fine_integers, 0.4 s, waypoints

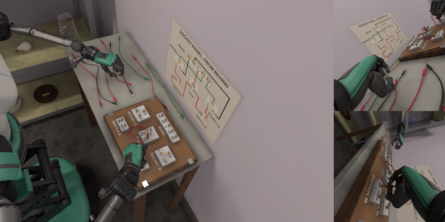R 507 -235 72, 66 10 -75, 8 97 21, 0, tips 15 38 106, 19 55 109, 7 45 63, -10 44 56, -22 42 51. L 584 178 63, 40 -41 -82, -58 58 -57, 6, tips 18 -32 107, 18 -62 108, 6 -44 75, -10 -40 66, -21 -39 60. Base. Camera 332 -565 900, 35 46 -82, 87 -48 10
50739,-23538,7245,1945,24158,2186,0,1535,3770,10593,1936,5478,10873,657,4520,6294,-998,4365,5611,-2159,4156,5122,58418,17791,6257,-10676,25915,-8115,587,1764,-3201,10665,1844,-6185,10803,640,-4390,7459,-990,-4000,6649,-2142,-3901,5983,0,0,0

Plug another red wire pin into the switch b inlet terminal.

50703,-23624,6204,1940,24211,2178,0,1860,5007,9951,2119,4229,10053,657,4524,6289,-1006,4372,5572,-2115,4154,5155,58467,17773,6211,-10680,25924,-8112,564,1758,-3194,10666,1841,-6201,10811,639,-4392,7467,-992,-4002,6670,-2174,-3904,5945,1,0,3
